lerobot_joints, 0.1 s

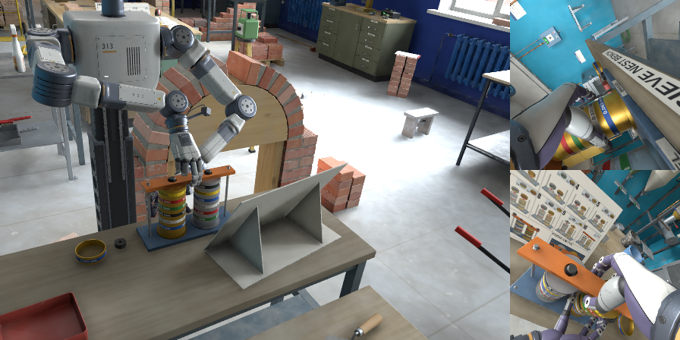R joints 89 8 -104 96 50 -78 98, 540 71 194, 0 0 -100, 100 -1 0, 46, tips 16 17 124, 23 77 125, 6 78 125, -10 41 66, -21 39 60. L joints 32 39 -79 98 -90 -14 51, 520 13 73, 94 -26 -21, 26 96 0, 96, tips 15 10 124, 20 -99 126, 4 -104 125, -12 -104 122, -28 -102 103. Torso joints 837. Base. Camera 1555 -395 856, -72 50 -49, 52 85 10
{"right_j1.pos": 89.4, "right_j2.pos": 8.0, "right_j3.pos": -104.3, "right_j4.pos": 96.4, "right_j5.pos": 49.9, "right_j6.pos": -78.0, "right_j7.pos": 98.2, "right_grip.pos": 48, "right_thumb_x.pos": 15.5, "right_thumb_y.pos": 16.7, "right_thumb_z.pos": 124.2, "right_index_x.pos": 23.5, "right_index_y.pos": 77.2, "right_index_z.pos": 125.4, "right_middle_x.pos": 6.5, "right_middle_y.pos": 77.6, "right_middle_z.pos": 125.3, "right_ring_x.pos": -9.6, "right_ring_y.pos": 40.5, "right_ring_z.pos": 66.4, "right_little_x.pos": -20.9, "right_little_y.pos": 39.3, "right_little_z.pos": 59.5, "left_j1.pos": 32.3, "left_j2.pos": 38.9, "left_j3.pos": -79.1, "left_j4.pos": 98.1, "left_j5.pos": -89.7, "left_j6.pos": -13.7, "left_j7.pos": 50.8, "left_grip.pos": 100, "left_thumb_x.pos": 14.9, "left_thumb_y.pos": 9.6, "left_thumb_z.pos": 123.8, "left_index_x.pos": 20.4, "left_index_y.pos": -99.0, "left_index_z.pos": 126.2, "left_middle_x.pos": 4.0, "left_middle_y.pos": -103.6, "left_middle_z.pos": 125.3, "left_ring_x.pos": -12.4, "left_ring_y.pos": -103.8, "left_ring_z.pos": 121.8, "left_little_x.pos": -27.7, "left_little_y.pos": -102.1, "left_little_z.pos": 103.1, "t1.pos": 837.2, "forward.pos": 0.0, "left.pos": 0.0, "turn_left.pos": 0.0}

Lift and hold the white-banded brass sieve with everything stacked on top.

{"right_j1.pos": 89.3, "right_j2.pos": 8.1, "right_j3.pos": -104.4, "right_j4.pos": 96.4, "right_j5.pos": 49.8, "right_j6.pos": -78.0, "right_j7.pos": 98.2, "right_grip.pos": 39, "right_thumb_x.pos": 14.5, "right_thumb_y.pos": 20.7, "right_thumb_z.pos": 124.2, "right_index_x.pos": 23.5, "right_index_y.pos": 72.2, "right_index_z.pos": 125.3, "right_middle_x.pos": 6.5, "right_middle_y.pos": 72.6, "right_middle_z.pos": 125.3, "right_ring_x.pos": -9.6, "right_ring_y.pos": 40.6, "right_ring_z.pos": 66.6, "right_little_x.pos": -21.4, "right_little_y.pos": 39.3, "right_little_z.pos": 58.9, "left_j1.pos": 34.2, "left_j2.pos": 38.1, "left_j3.pos": -79.7, "left_j4.pos": 96.0, "left_j5.pos": -92.7, "left_j6.pos": -13.3, "left_j7.pos": 55.3, "left_grip.pos": 100, "left_thumb_x.pos": 15.5, "left_thumb_y.pos": 9.5, "left_thumb_z.pos": 123.9, "left_index_x.pos": 20.5, "left_index_y.pos": -103.3, "left_index_z.pos": 124.6, "left_middle_x.pos": 3.8, "left_middle_y.pos": -103.0, "left_middle_z.pos": 125.0, "left_ring_x.pos": -12.4, "left_ring_y.pos": -103.6, "left_ring_z.pos": 121.9, "left_little_x.pos": -27.7, "left_little_y.pos": -102.0, "left_little_z.pos": 103.2, "t1.pos": 837.2, "forward.pos": 0.0, "left.pos": 0.0, "turn_left.pos": 0.0}
